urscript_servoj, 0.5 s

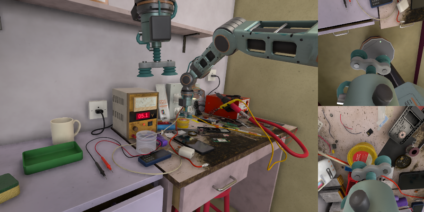R joints 108 22 -41 54 -47 -44 108, 590 -583 62, 0 -1 -100, -96 27 0, 40. L joints 131 2 76 94 64 -40 141, 454 -60 286, -1 -14 -99, -74 -67 10, 40. Torso joints 596. Camera 279 229 298, 49 -84 -21, -86 -51 4
servoj([1.8790, 0.3895, -0.7169, 0.9491, -0.8263, -0.7618, 1.8913]) # right
rq_move(0) # right
servoj([2.2884, 0.0407, 1.3182, 1.6330, 1.1161, -0.6953, 2.4533]) # left
rq_move(0) # left
set_torso([0.596])

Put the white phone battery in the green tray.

servoj([1.8282, 0.2652, -0.9502, 1.0123, -1.0784, -0.5704, 1.3296]) # right
servoj([2.2884, 0.0411, 1.3187, 1.6338, 1.1160, -0.6946, 2.4540]) # left
